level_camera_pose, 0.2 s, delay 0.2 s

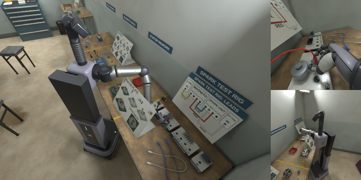R 298 917 533, 87 47 13, 15 -1 -99, 8, tips 15 24 90, 16 53 92, 5 37 53, -9 36 47. Base. Camera 986, 2 73 68, 100 -3 0
R575729383587547513515499401008t500500500i500500500m500500500r500500500 B500500500

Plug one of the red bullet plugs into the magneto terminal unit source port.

R574727383587547513515499401008t499501500i499501500m500499508r500498507
